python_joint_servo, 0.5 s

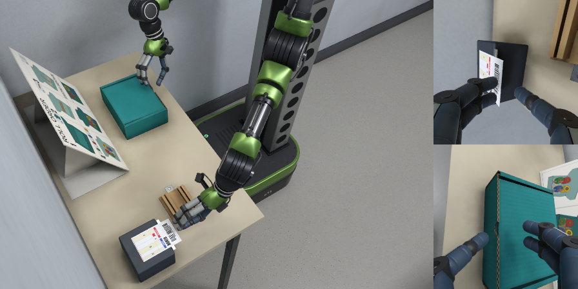R joints -16 -2 91 22 -93 -4, 474 -16 101, 46 49 -75, 84 5 55, 44, tips 0 -31 145, 12 30 147, -12 30 146. L joints 33 21 52 13 -57 -40, 645 484 82, 86 -1 -50, -50 1 -86, 22, tips 0 20 146, 12 -19 147, -12 -19 146. Torso joints 829. Base. Camera 879 905 1152, -35 -46 -82, -84 54 6
right.servo_j([-0.276, -0.042, 1.582, 0.387, -1.630, -0.068])
right.gripper.move(0.044)
right.move_thumb(0.000, -0.031, 0.145)
right.move_index(0.012, 0.030, 0.147)
right.move_middle(-0.012, 0.030, 0.146)
left.servo_j([0.579, 0.365, 0.902, 0.230, -0.987, -0.697])
left.gripper.move(0.022)
left.move_thumb(0.000, 0.020, 0.146)
left.move_index(0.012, -0.019, 0.147)
left.move_middle(-0.012, -0.019, 0.146)
torso.move(0.829)
base.move(0.000, 0.000, 0.000)

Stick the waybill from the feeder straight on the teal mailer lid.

right.servo_j([-0.276, -0.041, 1.580, 0.387, -1.629, -0.069])
right.gripper.move(0.045)
right.move_thumb(0.000, -0.032, 0.145)
left.servo_j([0.558, 0.423, 0.810, 0.224, -0.947, -0.670])
left.gripper.move(0.021)
left.move_middle(-0.012, -0.019, 0.147)
